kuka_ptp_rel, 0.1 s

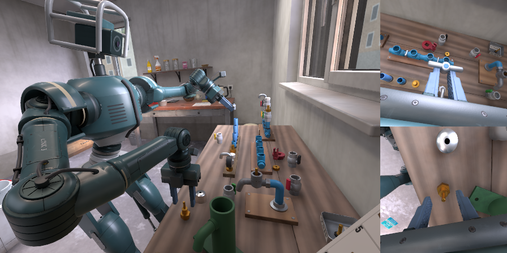R joints 67 38 -83 117 -109 92 -15, 373 -119 847, 0 -1 -100, 100 4 0, 48. L joints 77 68 -62 132 -124 85 62, 476 265 1063, 71 3 -71, 4 -100 0, 16. Torso joints 374. Base. Camera 579 -536 1222, -35 89 -28, 94 34 -9

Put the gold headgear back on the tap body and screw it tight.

R: PTP_REL {A1 -0.89, A2 -0.21, A3 -0.70, A4 -0.80, A5 -1.19, A6 -1.00, A7 -0.32}
L: GRIP(0.0)
